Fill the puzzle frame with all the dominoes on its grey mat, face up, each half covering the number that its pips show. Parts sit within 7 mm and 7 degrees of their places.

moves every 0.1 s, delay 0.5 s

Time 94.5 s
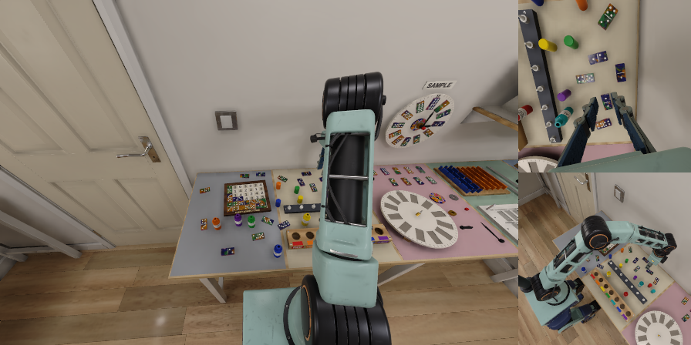C545 R576643399499600500473500596031e541533328 E497545

hold
hold
hold
hold
R500505501
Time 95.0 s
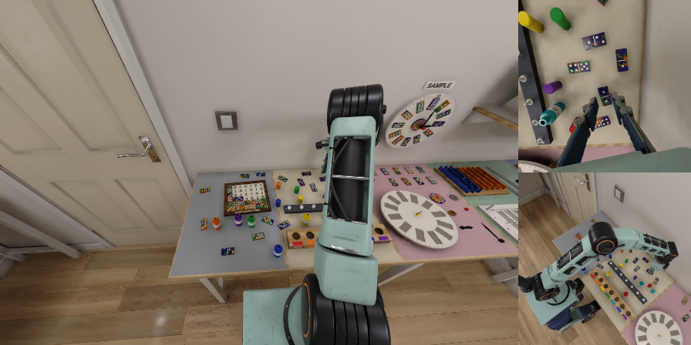C545 R581650400499600501473499596031e546539331 E497545

R500511502500499500500
R500513501
R500511500
R499508499
R500505500
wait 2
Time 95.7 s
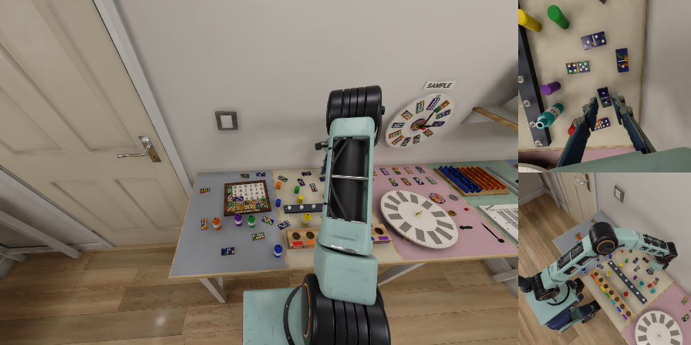C545 R581653400500600501472499596031e546540332 E497545

R500500500500500500490
hold
hold
hold
hold
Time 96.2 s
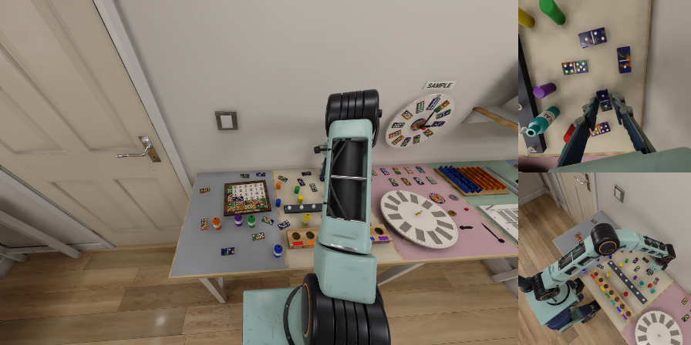C545 R581656400500600501472499596031e546542333 E497545

hold
R499493500500500500497
R497485500
R490475498500496500500
R480468495500492500500
R464463492500487499500
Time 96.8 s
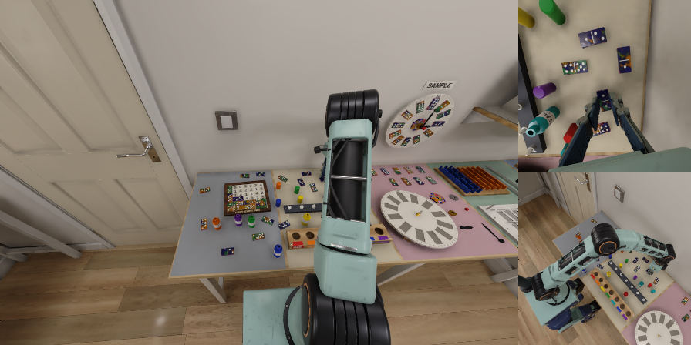C545 R581656400500600501472499596023e546542333 E497545

R451465489500482499500
R441471488499479500500
R439479487499477500500
R437489486499476500500
R437497486499477501500
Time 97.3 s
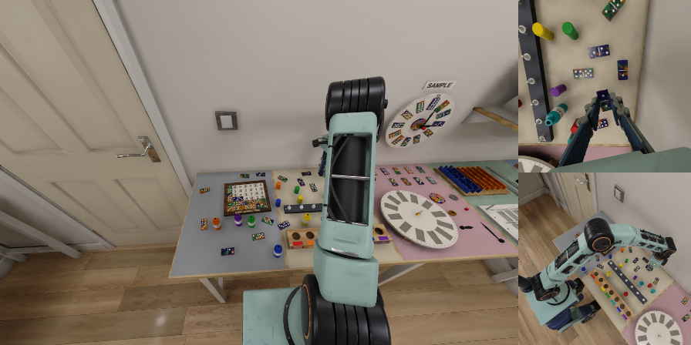C545 R575644399500600501464499593023e543535329 E497545

R438500487499478501500
R438500487499477500500
R438500486500477500500
R439501486500478501500
R439502486500478501500
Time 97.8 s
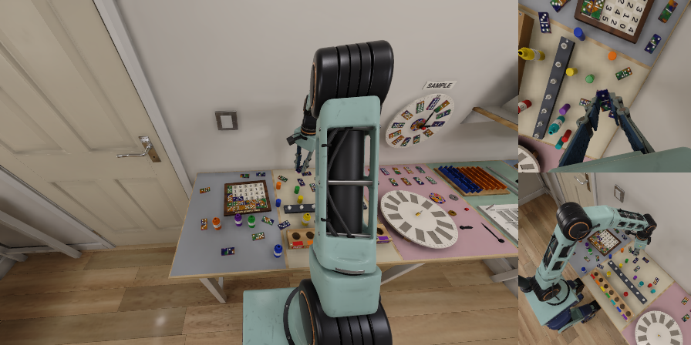C545 R539632391500600501426499567023e528519314 E497545

R437505487499477501500
R438514487499477500500
R439524487500478500500
R447529488500481501500
R457530491500484501500
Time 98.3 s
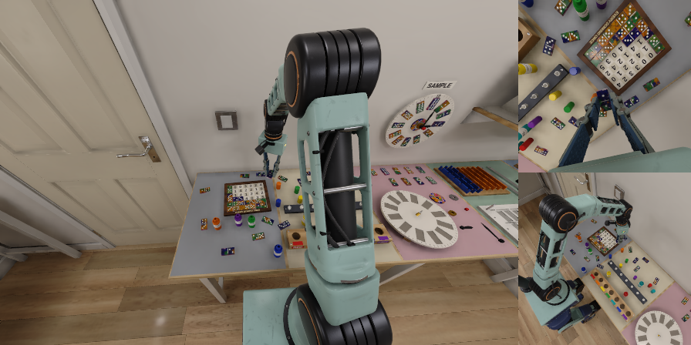C545 R504632382500600501405499530023e518517309 E497545

R474525495500490501500
R488518497500496501500
R497510499500499501500
R499505500
hold
